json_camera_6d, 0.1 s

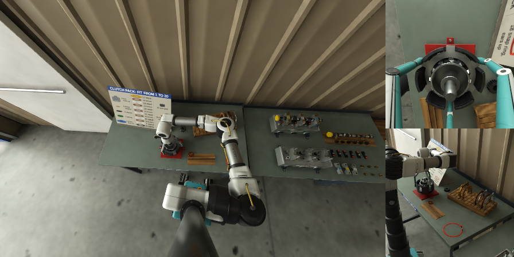R -172 132 1090, 0 42 91, 54 -76 35, 152, tips 0 -81 199, 71 42 200, -72 43 200. Base. Camera 1122, 0 -42 -91
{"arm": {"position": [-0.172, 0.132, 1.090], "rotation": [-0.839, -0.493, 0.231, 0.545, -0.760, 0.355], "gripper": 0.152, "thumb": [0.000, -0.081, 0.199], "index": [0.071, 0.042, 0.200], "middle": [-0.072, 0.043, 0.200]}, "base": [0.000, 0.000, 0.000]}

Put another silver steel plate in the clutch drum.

{"arm": {"position": [-0.172, 0.132, 1.091], "rotation": [-0.839, -0.493, 0.231, 0.544, -0.759, 0.358], "gripper": 0.152, "thumb": [0.000, -0.082, 0.199], "index": [0.073, 0.042, 0.200], "middle": [-0.073, 0.043, 0.200]}, "base": [0.000, 0.000, 0.000]}
